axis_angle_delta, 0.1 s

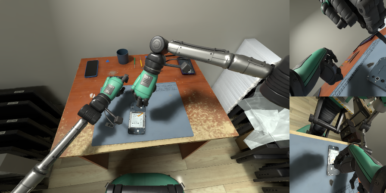R 429 -4 847, 10 5 -99, -88 47 -7, 0, tips 13 38 124, 21 48 122, 4 54 123, -9 33 67, -19 34 62. L 549 95 824, 73 -26 -63, -52 38 -76, 10, tips 17 -29 107, 18 -65 108, 6 -43 74, -10 -40 66, -21 -40 60. Base. Head 0 44. Camera 148 0 1258, 60 0 -80, 0 -100 0

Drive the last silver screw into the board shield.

right position: -0.1 0.0 0.0; rotation: 0.00 0.01 -1.00 2.0; gripper: 0.0; thumb: -0.2 0.8 -0.3; index: 0.0 -0.1 0.0; middle: 0.1 -0.5 -0.3; ring: 0.0 0.0 0.0; little: 0.1 0.0 0.0
left gripper: 1.0; thumb: 0.0 0.0 0.0; index: 0.0 0.1 0.0; middle: 0.0 0.0 0.0; ring: 0.0 0.0 -0.1; little: 0.0 0.0 0.0
base: 0.0 0.0 0.0
head: 0.1 0.0
